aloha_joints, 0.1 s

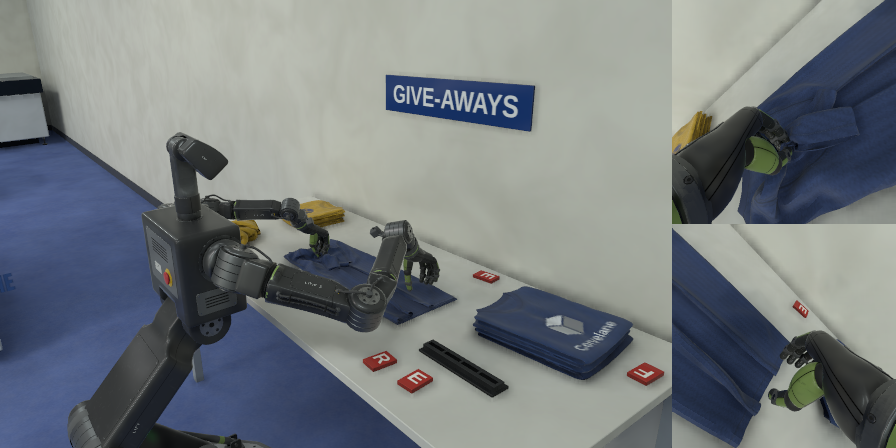R joints 66 45 -53 90 -124 74 -154, 600 -247 99, 1 0 -100, 98 17 1, 50, tips 15 14 124, 21 79 125, 4 80 125, -13 80 122, -28 82 109. L joints 70 51 -74 95 -129 64 -132, 581 254 33, 0 -1 -100, -100 1 0, 0, tips 16 -43 121, 20 -58 124, 4 -58 124, -13 -56 122, -28 -58 109. Torso joints 338. Base. Camera -435 -1341 828, 53 78 -34, 82 -58 -3
[1.221, 0.888, -1.291, 1.657, -2.245, 1.122, -2.307, 0.00, 0.016, -0.043, 0.121, 0.020, -0.058, 0.124, 0.004, -0.058, 0.124, -0.013, -0.056, 0.122, -0.028, -0.058, 0.109, 1.143, 0.785, -0.927, 1.571, -2.172, 1.295, -2.684, 0.52, 0.015, 0.014, 0.124, 0.021, 0.079, 0.125, 0.004, 0.080, 0.125, -0.013, 0.080, 0.122, -0.028, 0.082, 0.109, 0.338, 0.000, 0.000, 0.000]

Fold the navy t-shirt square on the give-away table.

[1.222, 0.885, -1.291, 1.653, -2.244, 1.120, -2.309, 0.00, 0.020, -0.069, 0.106, 0.019, -0.040, 0.116, 0.005, -0.050, 0.121, -0.013, -0.056, 0.122, -0.028, -0.058, 0.109, 1.143, 0.785, -0.927, 1.571, -2.172, 1.295, -2.683, 0.53, 0.015, 0.015, 0.124, 0.021, 0.079, 0.125, 0.004, 0.080, 0.125, -0.013, 0.080, 0.122, -0.028, 0.082, 0.109, 0.338, 0.000, 0.000, 0.000]
